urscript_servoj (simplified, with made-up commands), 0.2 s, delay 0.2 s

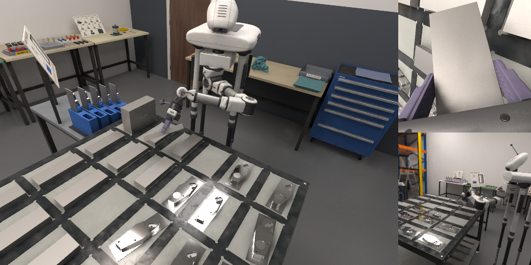R joints -54 89 81 132 118 77 -2, 717 -122 132, 59 -22 -78, -80 -26 -54, 75. Torso joints 676. Base. Camera 1590 329 820, -78 -23 -58, -32 94 6
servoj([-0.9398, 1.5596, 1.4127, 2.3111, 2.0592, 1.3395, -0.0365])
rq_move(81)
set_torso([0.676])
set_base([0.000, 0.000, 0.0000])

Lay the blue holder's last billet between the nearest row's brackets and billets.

servoj([-1.2157, 1.4160, 1.4308, 2.3788, 2.0929, 1.2631, -0.1086])
rq_move(105)
